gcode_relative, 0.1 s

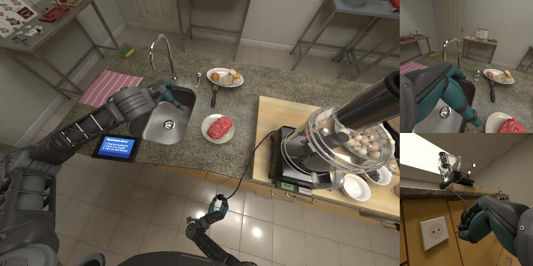R 219 -107 756, 94 -21 -27, 0 -79 61, 24, tips 17 27 124, 22 66 125, 4 65 126, -13 60 122. L 563 162 1162, 31 -53 -79, -86 -51 0, 96, tips 15 12 123, 21 -104 125, 4 -106 126, -13 -107 122. Base. Camera 220 10 1599, 41 7 -91, 17 -99 0

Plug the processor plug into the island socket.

T1 G91 G1 X-0.7 Y2.0 Z2.1 A2.5 B0.0 C-3.1 S9.1
